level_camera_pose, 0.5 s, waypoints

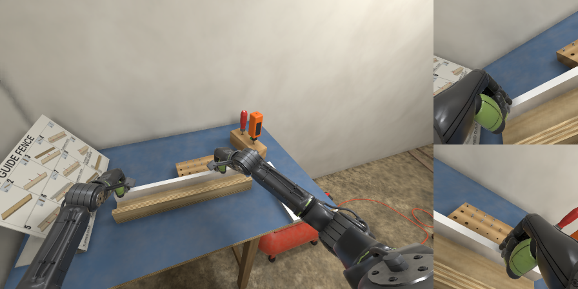R -1 573 562, -24 95 18, -29 -25 92, 0, tips 21 44 80, 17 46 124, 6 43 74, -10 40 66, -22 39 60. L -319 574 463, 11 95 28, 29 24 -93, 0, tips 21 -44 80, 17 -48 125, 6 -44 75, -10 -40 66, -22 -38 59. Base. Camera 1448, 0 63 78, 100 0 0
R500643391476595518471475592000t500500500i500500500m500500500r500500500l500500500 L420644366511595528529524407000t500500500i500500500m500500500r500500500l500500500 B500500500

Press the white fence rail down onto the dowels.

R500648391477595518470475592000i499502501 L420649365i500501500m500501500l501500501
